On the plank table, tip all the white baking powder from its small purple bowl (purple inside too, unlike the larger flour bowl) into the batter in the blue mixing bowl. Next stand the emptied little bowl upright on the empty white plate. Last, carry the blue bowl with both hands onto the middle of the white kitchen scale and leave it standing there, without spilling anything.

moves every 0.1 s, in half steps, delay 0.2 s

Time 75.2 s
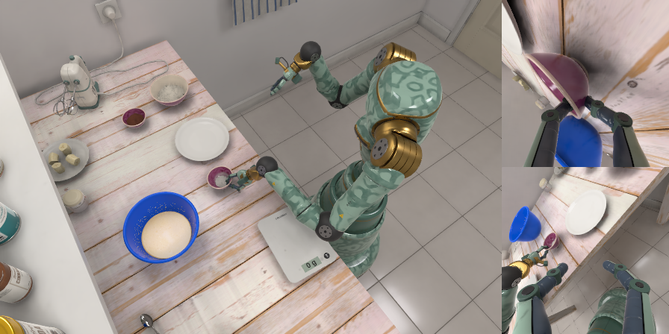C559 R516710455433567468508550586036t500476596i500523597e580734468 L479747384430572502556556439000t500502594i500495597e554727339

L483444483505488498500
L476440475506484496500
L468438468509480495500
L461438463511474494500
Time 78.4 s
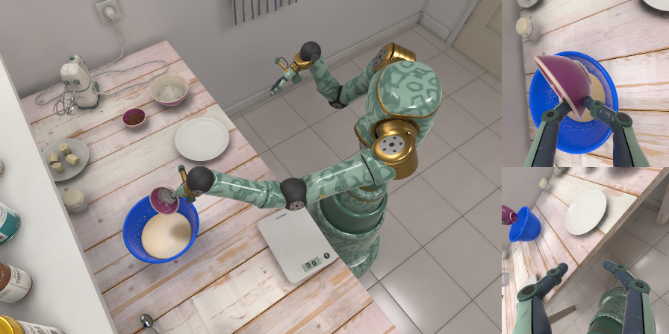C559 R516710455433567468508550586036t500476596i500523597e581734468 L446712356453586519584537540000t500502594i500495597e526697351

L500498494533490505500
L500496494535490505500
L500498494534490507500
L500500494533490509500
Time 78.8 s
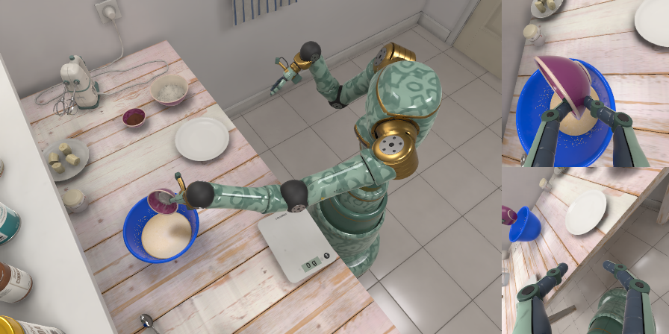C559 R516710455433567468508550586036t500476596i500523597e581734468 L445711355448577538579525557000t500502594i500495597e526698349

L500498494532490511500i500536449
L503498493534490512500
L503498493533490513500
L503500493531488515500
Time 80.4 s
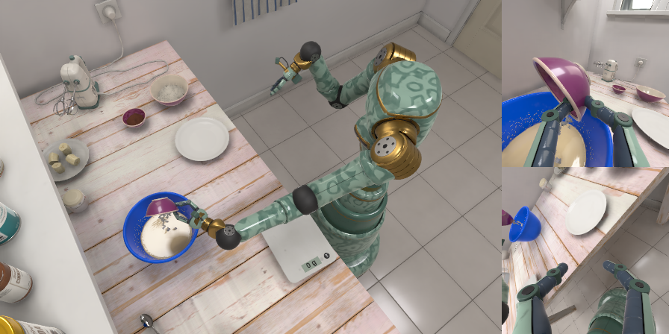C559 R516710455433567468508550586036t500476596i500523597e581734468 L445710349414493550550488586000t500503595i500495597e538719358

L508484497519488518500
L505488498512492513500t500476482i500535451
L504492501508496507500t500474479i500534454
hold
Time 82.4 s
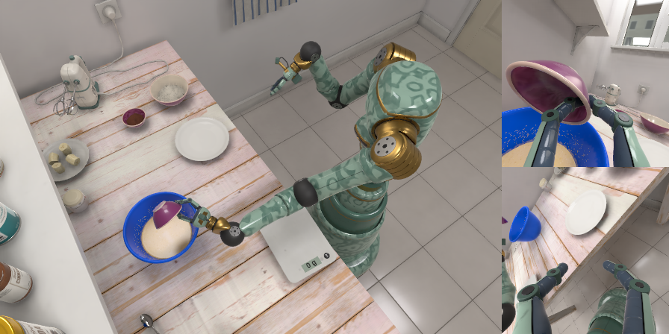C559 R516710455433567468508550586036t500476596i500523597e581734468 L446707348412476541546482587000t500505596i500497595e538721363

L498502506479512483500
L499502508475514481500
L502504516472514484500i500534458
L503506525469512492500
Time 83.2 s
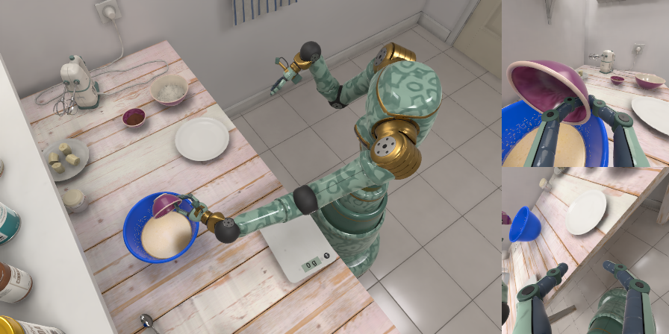C559 R516710455433567468508550586036t500476596i500523597e581734468 L446711356419510558558508581000t500505596i500497595e538719357

L509510547465512507500t500473476i500535459
L510510545465510507500
L510510545465510506500
L509512547465512506500
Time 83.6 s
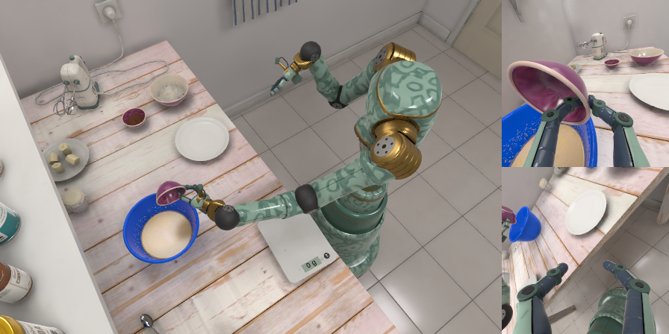C559 R516710455433567468508550586036t500476596i500523597e581734468 L448714366423521560564531570000t500505596i500497595e539721359

L509512547465512506500
L510510545465512506500
L512510546465512507500
L511510548465512507500
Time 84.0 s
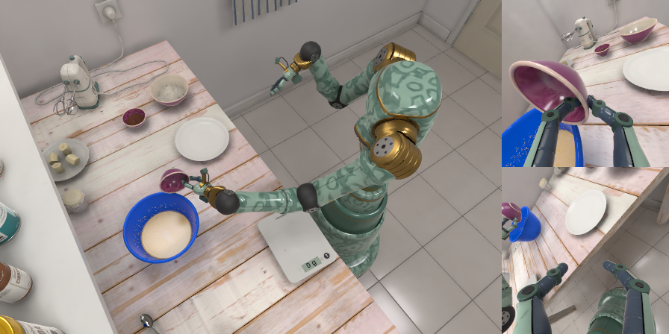C559 R516710455433567468508550586036t500476596i500523597e581734468 L449717375427533560567548556000t500504595i500497595e540722360

L509512547465510506500
L510510545465510506500
L510510545465512506500
L509512547465512506500
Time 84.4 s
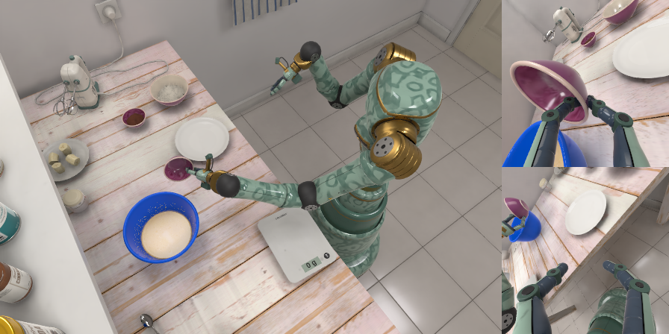C559 R516710455433567468508550586036t500476596i500523597e581734468 L451720385430545555568564535000t500504595i500497595e541723362

L509512547465512506500
L510510545465512506500
L510510545467512508500t500476479i500537455
L509510547467510508500t500478482i500537453
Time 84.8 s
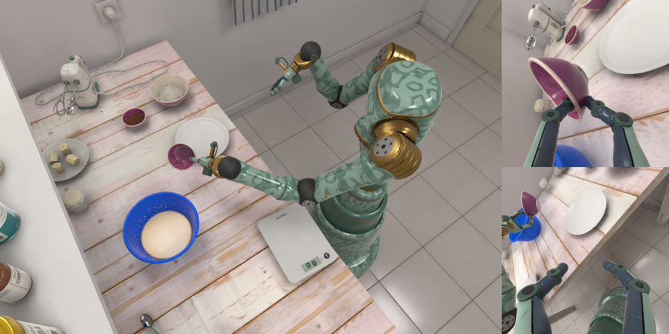C559 R516710455433567468508550586036t500476596i500523597e581734468 L453723395432556548568573511000t500502594i500495597e540723364

L509510547465510506500
L510512545465512506500
R503498499 L510512545465512506500
L509512547465512506500
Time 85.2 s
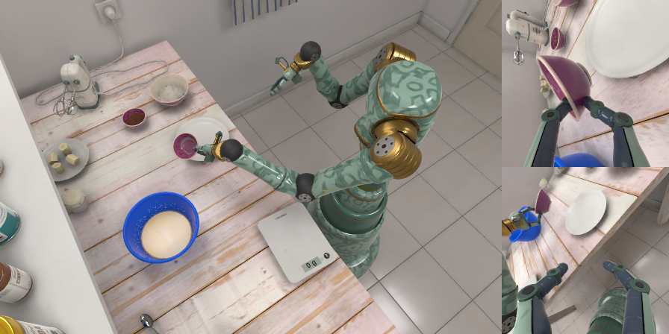C559 R516710455433567468508550586036t500476596i500523597e581734468 L455727406433564537563576483000t500502593i500495597e539721369

L509512547465510506500
L510512545465510506500
L510512545465512507500
L512510546467512506500t500478483i500537452
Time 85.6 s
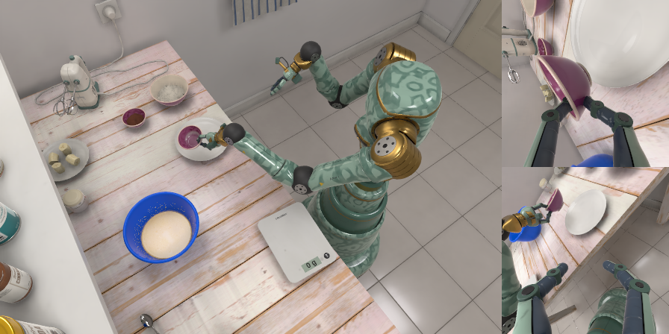C559 R516710455433567468508550586036t500476596i500523597e581734468 L456730415433569526558571461000t500502593i500495597e538719373

L509514542467510506500
L505518541472510506500
L504522534479508504500
L501522524486504503500
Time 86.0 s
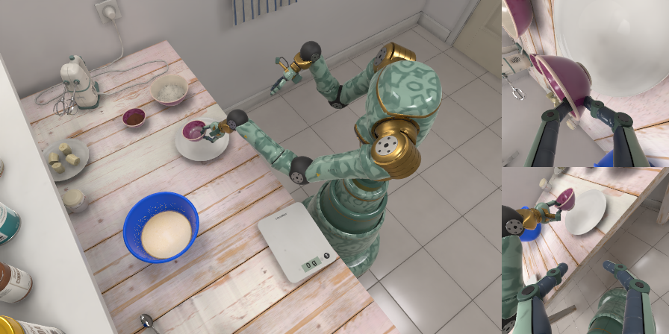C559 R516710455433567468508550586036t500476596i500523597e581734468 L457733424431571514551561439000t500502594i500495597e536716379

L501518513
L500512506498500499500
L501506503i500537451
hold
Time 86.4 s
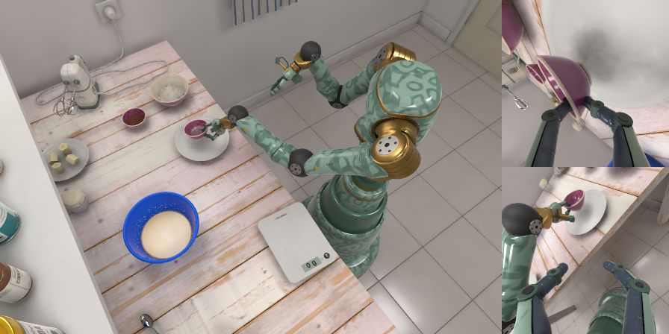C559 R516710455433567468508550586036t500476596i500523597e581734468 L457738429431571510548556433000t500502594i500495597e536713385

hold
L503498497
L503500497t500479484i500537450
L503504497
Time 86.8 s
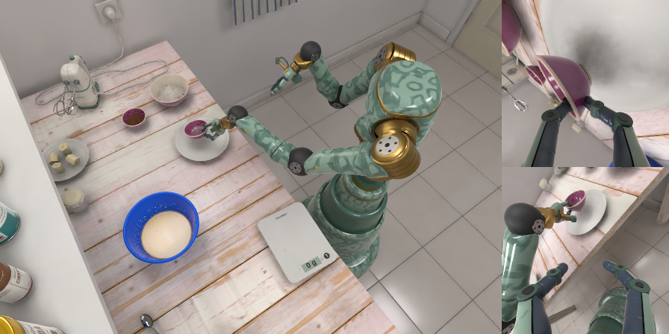C559 R516710455433567468508550586036t500476596i500523597e581734468 L457739429431572510548556433000t500502594i500495597e536713385

L506512496
L507520494
L507526492
L509526493
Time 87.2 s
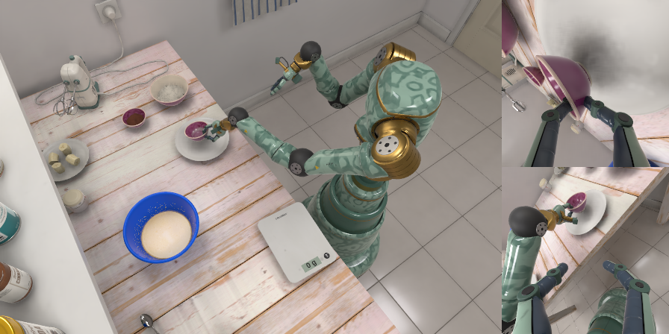C559 R516710455433567468508550586036t500476596i500523597e581734468 L458742429431572510548556433000t500502594i500495597e537715385

L509522493
L507514494502502501500
L504510495t500483489i500534464
L501504496500500500500t500494497i500516492
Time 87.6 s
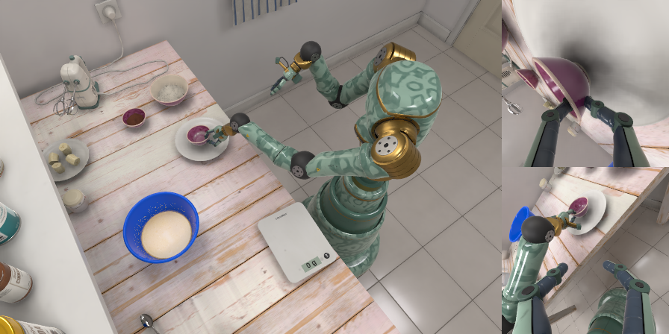C559 R516710455433567468508550586036t500476596i500523597e581734468 L459746428431571510548556433000t500502594i500495597e538716384

Lt500500499i500499500
Lt500502499i500496500
Lt500503499i500494500
Lt500510501i500489499
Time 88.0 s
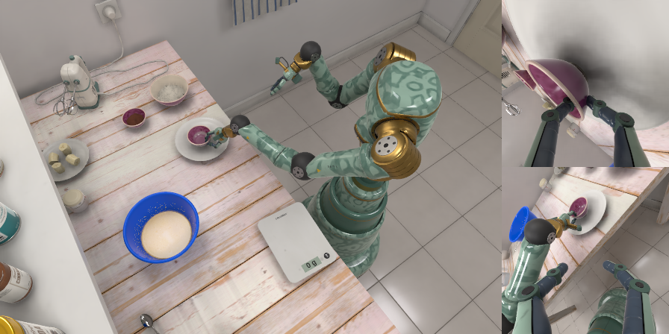C559 R516710455433567468508550586036t500476596i500523597e581734468 L459748427431571510548556433001t500505595i500493597e538717384

Lt500512502i500491500
Lt500508502i500494500
Lt500502501i500498500
hold
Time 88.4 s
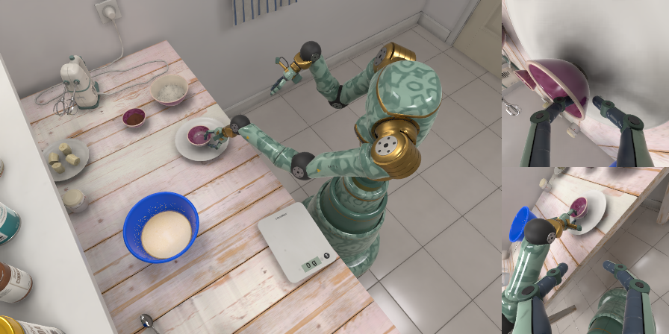C559 R516710455433567468508550586036t500476596i500523597e581734468 L459748427431571510548556433019t500515596i500485597e538717384

Lt500499500i500501500
hold
hold
hold
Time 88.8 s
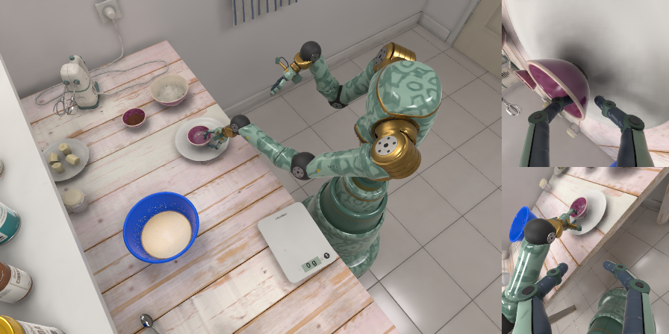C559 R516710455433567468508550586036t500476596i500523597e581734468 L459748427431571510548556433020t500515596i500484597e538717384

hold
L503498497
hold
L501498496
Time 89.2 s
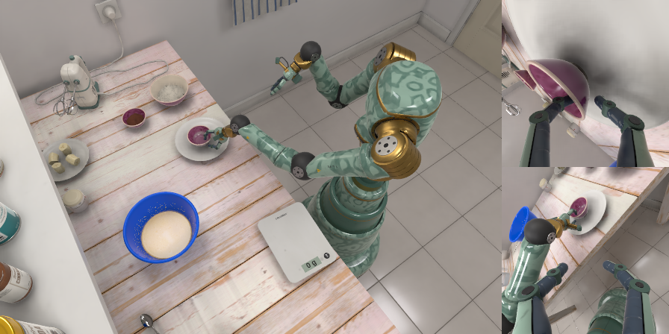C559 R516710455433567468508550586036t500476596i500523597e581734468 L459748427431571510548556433019t500515596i500485597e539717384

L501498496
hold
Lt500501500i500499500
L505492498
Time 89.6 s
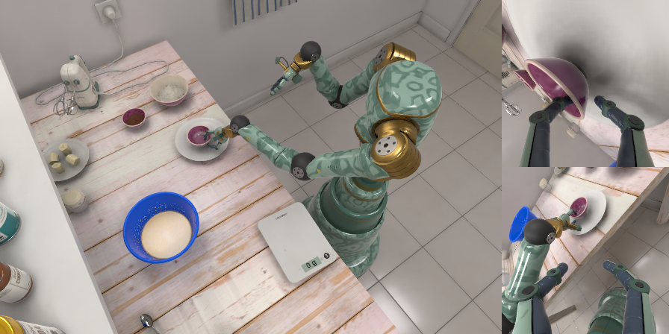C559 R516710455433567468508550586036t500476596i500523597e581734468 L459748427431571510548556433019t500515596i500485597e538717383

L510484497t500503500i500497500
L517472496
L520462493502498501500t500504500i500496500
L520460487504494500500
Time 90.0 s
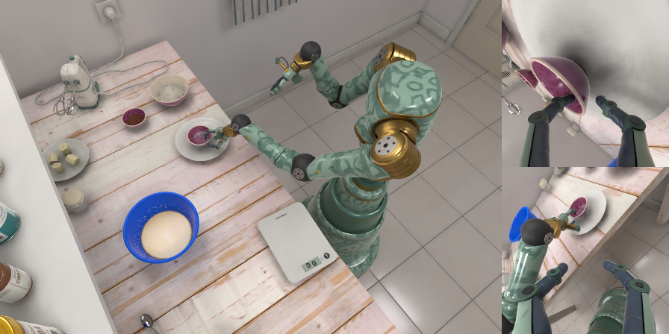C559 R516710455433567468508550586036t500476596i500523597e581734468 L460746427431571510548556433023t500517596i500484597e539718383

L517464479509490499500
L512472470515482500500
L507480462521476502500
L502486458523474501500
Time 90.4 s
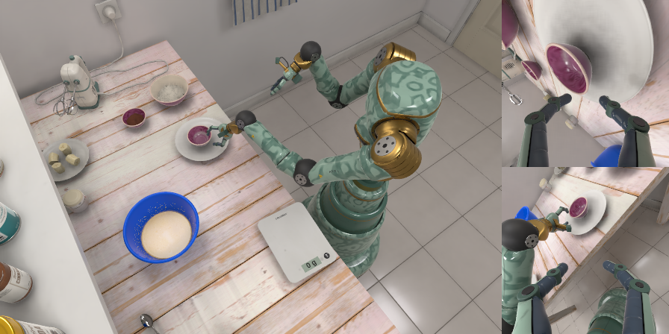C559 R516710455433567468508550586036t500476596i500523597e581734468 L463738424430571510552559438029t500520596i500480597e540720380

L500488457525472502500
L501490455525472502500
L501488455525472502500t500501500i500499500
L499488454525472502500
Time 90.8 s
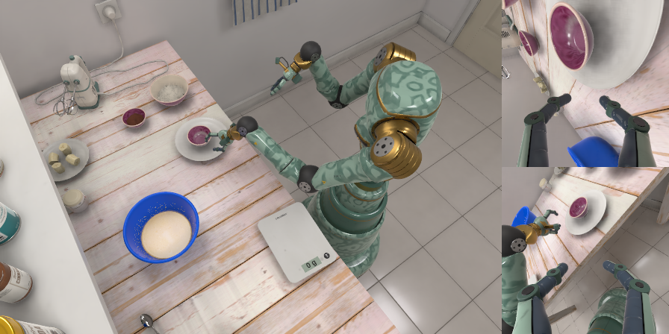C559 R516710455433567468508550586036t500476596i500523597e581734468 L463735414428569508562570465029t500520596i500480597e544725375

L498490456525472502500
L500490457525472502500
L501488455523470501500
L501488455523470501500
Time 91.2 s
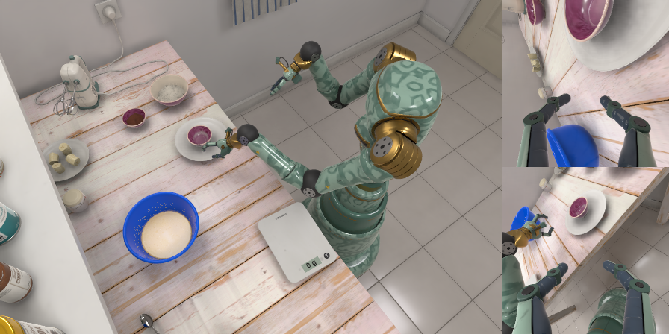C559 R516710455433567468508550586036t500476596i500523597e581734468 L463733405426567506566574489031t500521596i500479597e546727374

L500490457525472502500
L500490457526472500500
L501488455525472502500t500501500i500499500
L501488455525472502500
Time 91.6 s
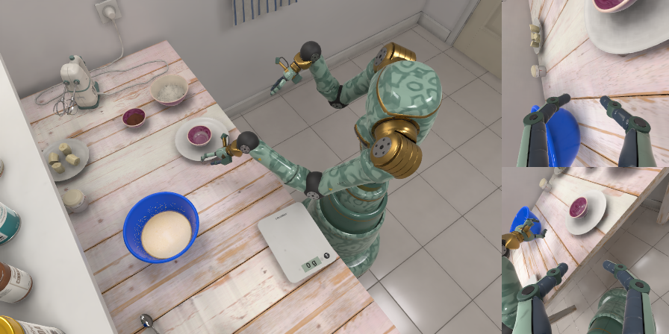C559 R516710455433567468508550586036t500476596i500523597e580734468 L462731394425566501565573521031t500521596i500479597e548729373

L501488455525472502500
L500490457523472501500
L498490456523470501500
L499488454525470502500
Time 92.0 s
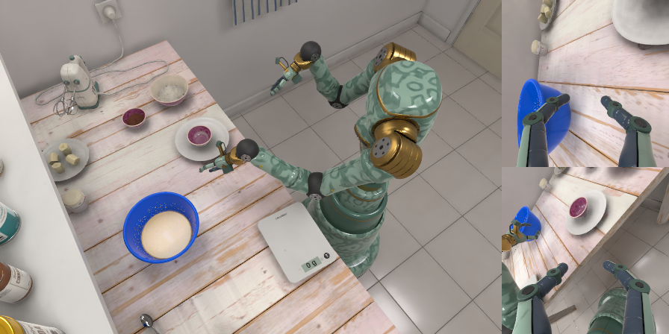C559 R516710455433567468508550586036t500476596i500523597e580734468 L462729385425566498557567547032t500522596i500479597e549729373

L501488455525472502500
L500488457525472502500
L500488457525472502500
L501488455525472502500
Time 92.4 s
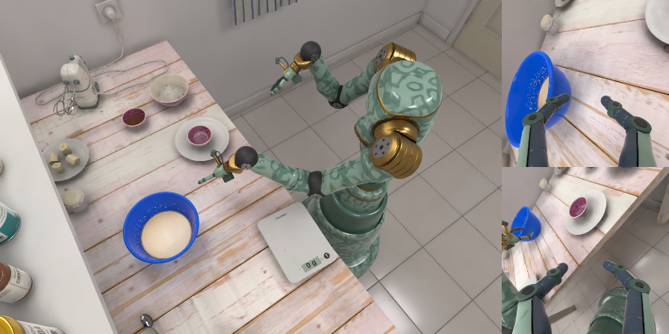C559 R516710455433567468508550586036t500476596i500523597e580734468 L461727375425566494544556570032t500522596i500479597e549729374

L501488455525472502500
L500490457525472502500
L500490457524470499500t500501500i500499500
L500488457524470499500
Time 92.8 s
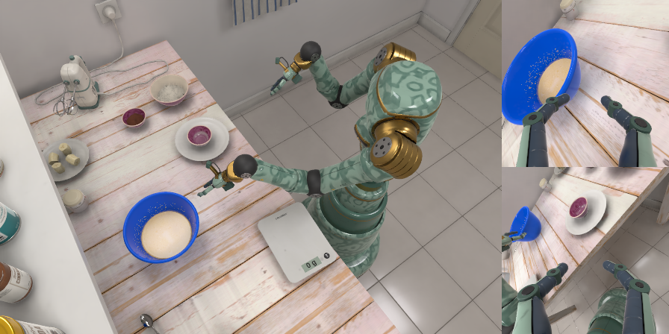C559 R516710455433567468508550586036t500476596i500523597e580734468 L461725367426567491529543586032t500522596i500479597e547728374

L500488457525472502500
L499488454525472502500
L499488454525472502500
L501488455525472502500
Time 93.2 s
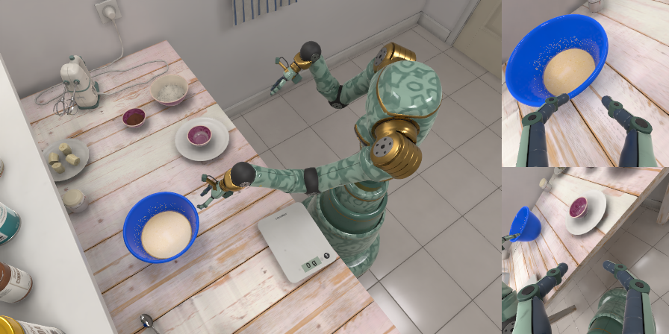C559 R516710455433567468508550586036t500476596i500523597e580734468 L460723357428569488509525596034t500523596i500478597e544726375

L500490457523472501500t500501500i500499500
L500490457523470501500
L500490457525470502500
L501490455525472502500
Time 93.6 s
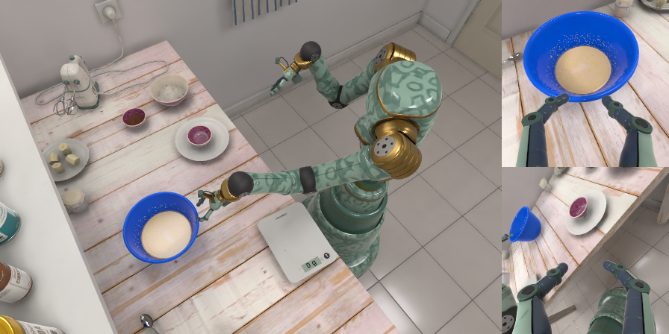C559 R516710455433567468508550586036t500476596i500523597e581734468 L460720347431571486485505599035t500523596i500477597e540721374

L501488455525472502500
L500488457525472502500
L500490457523472501500
L500490457523472501500
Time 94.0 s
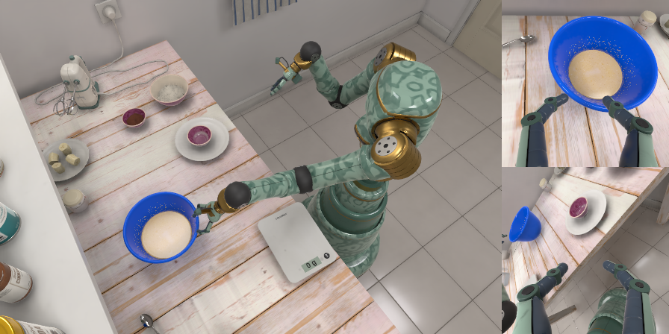C559 R516710455433567468508550586036t500476596i500523597e581734468 L459719338433573485466488593036t500523596i500477597e537718373

L500490457525472502500
L499492459525472502500
L499496461522474500500
L497504469517480500500
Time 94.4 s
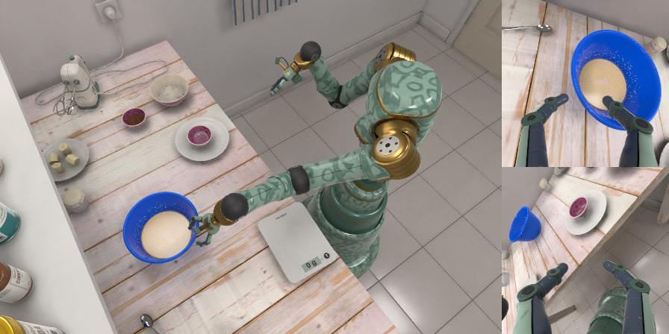C559 R516710455433567468508550586036t500476596i500523597e581734468 L459717329436575486448471580036t500523596i500477597e532713370

L496512479513486501500
L496514490
L497510497502498501500
L500506500
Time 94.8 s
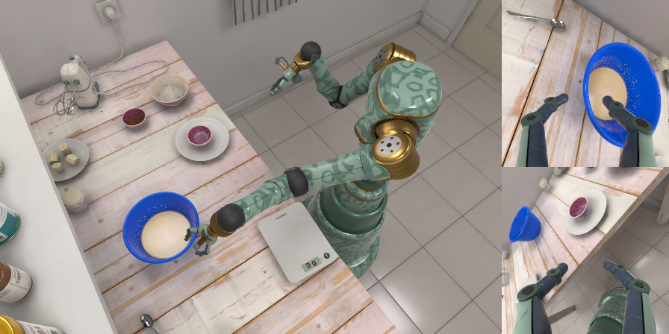C559 R516710455433567468508550586036t500476596i500523597e581734468 L457719323438577486438463569036t500523596i500477597e530709366

hold
hold
hold
hold
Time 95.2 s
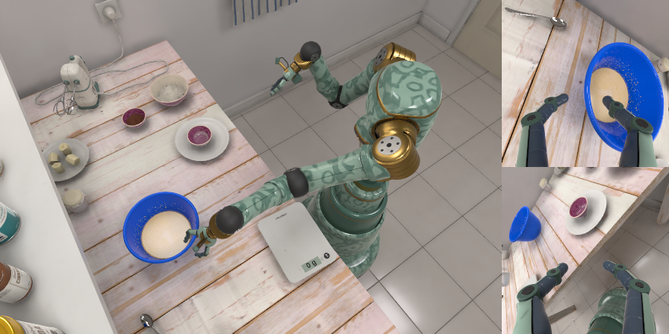C559 R516710455433567468508550586036t500476596i500523597e581734468 L457720322438577486438462568036t500523596i500477597e530709366

hold
L501498503
hold
hold
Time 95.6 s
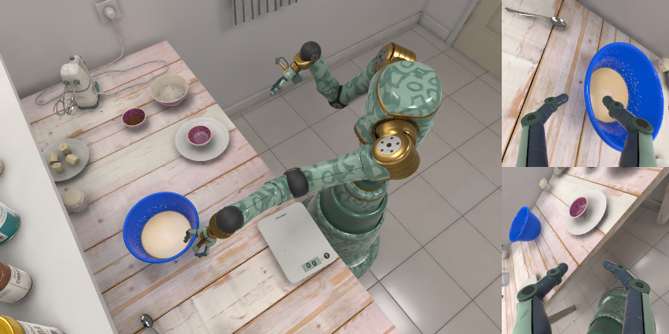C559 R516710455433567468508550586036t500476596i500523597e581734468 L457720323438577486438462568036t500523596i500477597e530709366

hold
L499504502
L495512502t500499500i500502500
L487522501t500494499i500508498
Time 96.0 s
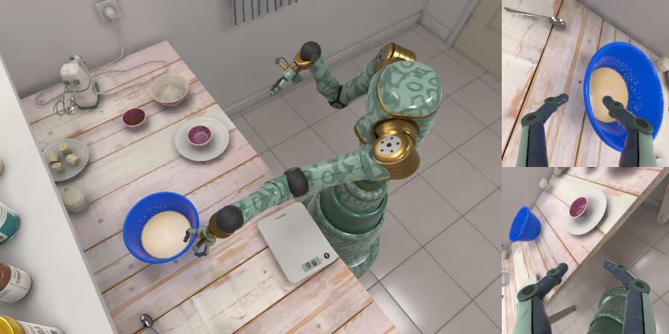C559 R516710455433567468508550586036t500476596i500523597e581734468 L457720323438577486438462568036t500523596i500477597e530709366

L480532503t500497500i500503500
L478534502t500493499i500510498
L480532501t500498501i500501501
L484528502t500494499i500509498
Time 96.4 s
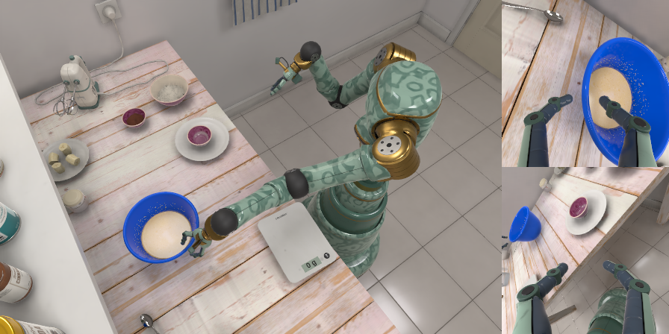C559 R516710455433567468508550586036t500476596i500523597e581734468 L452727323438577486438462568026t500519596i500482596e530709364

L487524501t500497501i500503501
L491516501t500496500
L497508501t500497501i500502501
L499502502t500495500i500504500
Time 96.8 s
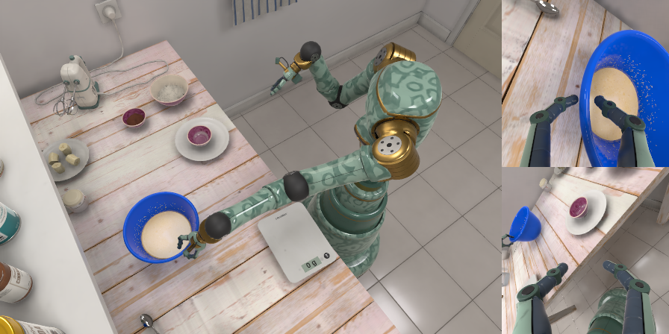C559 R516710455433567468508550586036t500476596i500523597e581734468 L449733323438577486438462568016t500515596i500488596e529708362

Lt500495500i500505500
Lt500495500i500505500
Lt500495500i500504500
Lt500495500i500505500
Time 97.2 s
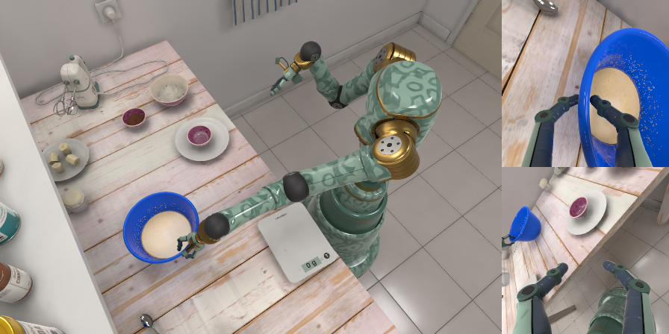C559 R516710455433567468508550586036t500476596i500523597e581734468 L448734323438577486438462568006t500509596i500492597e529708362

Lt500495500i500505500
Lt500500499i500505500
Lt500488493i500517490
Lt500477483i500530473
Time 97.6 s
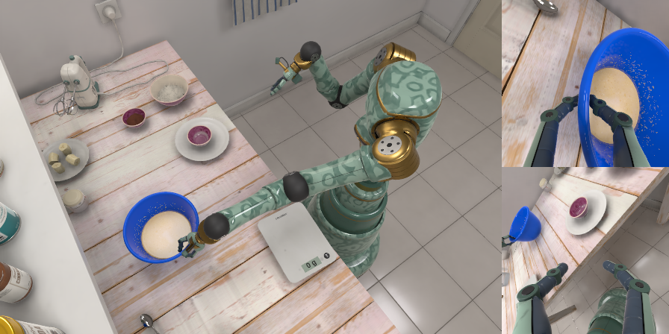C559 R516710455433567468508550586036t500476596i500523597e581734468 L448733324438577486438462568001t500506597i500494597e529708362

Lt500470473i500535456
Li500534459
R496500494 L506496502500502500500i500534460
R488500487e493494508 L507496503500506500500t500472475
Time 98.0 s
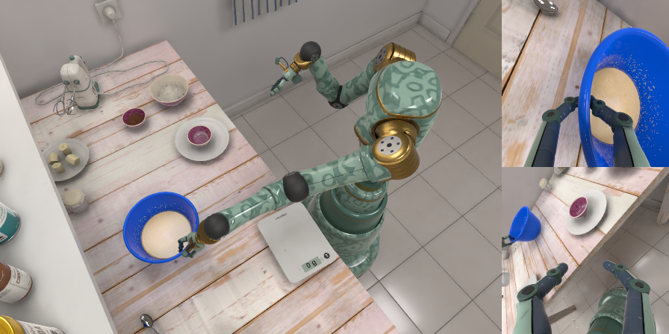C559 R516710455433567468508550586036t500476596i500523597e581734468 L448734323438577486438462568000t500504596i500497596e529708362

R479502472e489490511 L510496502500512500500
R471504458e479492494 L513498505499516502500
R463504442 L517498507499522502500
R457504429 L518498509500528500500
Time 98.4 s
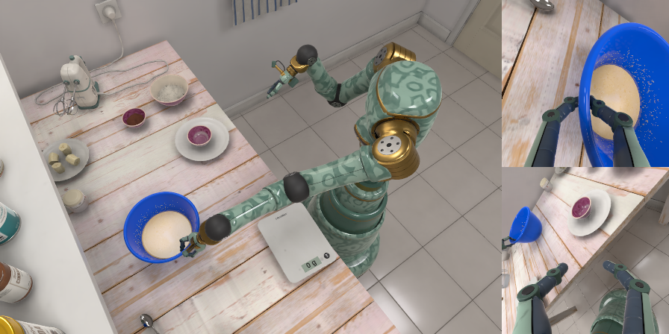C559 R511711449433567468508550586036t500476596i500523597e578733468 L449734324437577491443463573000t500504596i500497596e530709362

R454506421 L520498510500532500500
R454506417 L521498513500532500500
R454504417 L518498514500532500500
R453504419 L518498514500534500500
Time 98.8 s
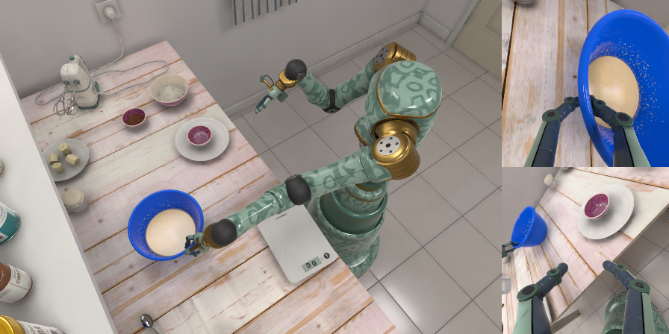C559 R501713432433567468508550586036t500476596i500523597e570731458 L453734326437577504461463584000t500505596i500497596e531711361

R450506420 L518498514500534500500
R449506419e464472455 L517498516500532500500
R450506420 L516498519500532500500
R452508422 L518498520500534500500
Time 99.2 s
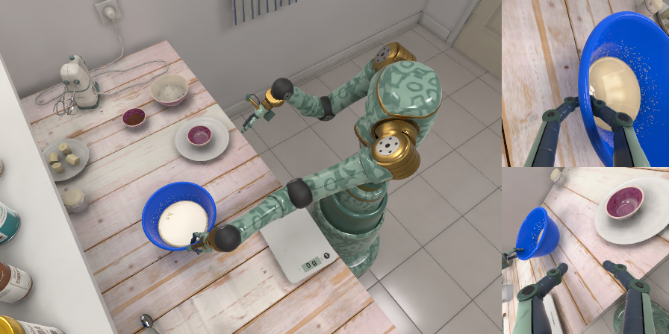C559 R489714414433567468508549587036t500476596i500523597e562726447 L456734329440577520482463591000t500505596i500497596e532712358

R456512426e469466459 L518498520502534501500
R461514437498498499500e468464478 L515498521500532500500
R469516455e474470485 L514498523500532500500
R479516468 L514498523500530500500
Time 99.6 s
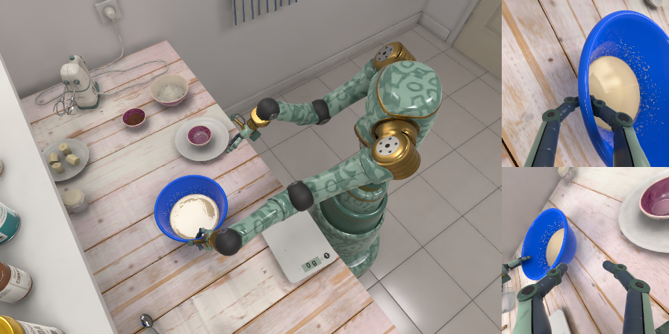C559 R478717398433567468508550586036t500476596i500523597e555719439 L459734334446577534505463593000t500505596i500497596e532712357

R489512480 L514498519500526500500
R495508491 L511498515500520500500
R498504499 L508498512500514500500
L505498509500510500500
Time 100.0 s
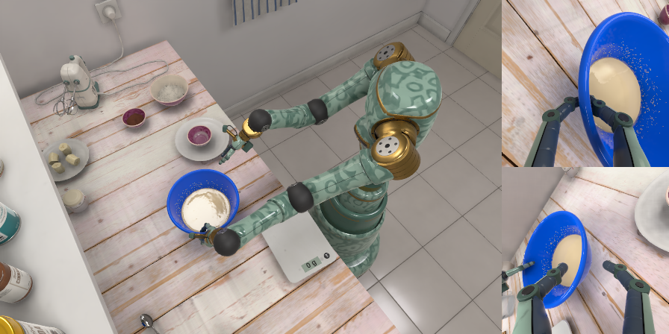C559 R475720393433567467508550586036t500476596i500523597e554717437 L461734338454578543522463590000t500505596i500497596e532712355

hold
R504498501 L505498504
hold
hold
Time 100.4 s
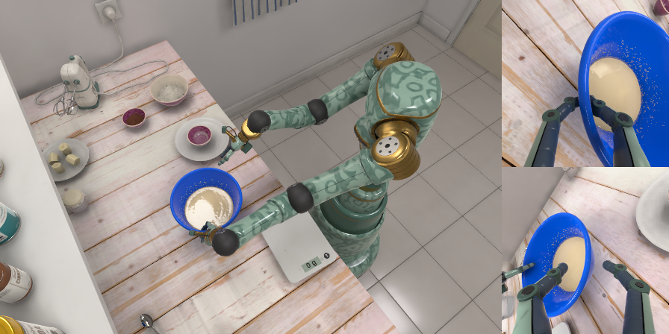C559 R474721393433567467508550586036t500476596i500523597e554717437 L462734338456578545526463589000t500505596i500497596e532711355

L504498501
hold
R503498503
hold
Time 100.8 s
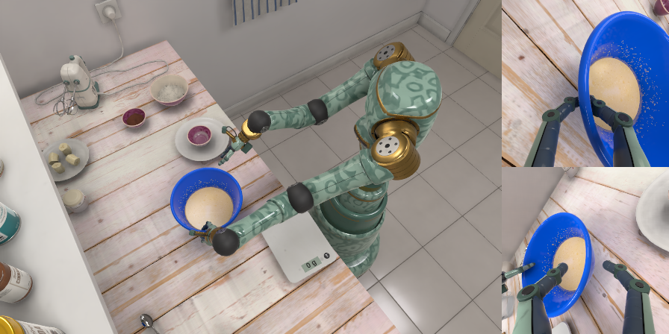C559 R474721393433567467508550586036t500476596i500523597e554717437 L462734339456578545526463589000t500505596i500497596e532712355

hold
hold
R498504499t500501500i500499500
R493512497i500498500e491490505
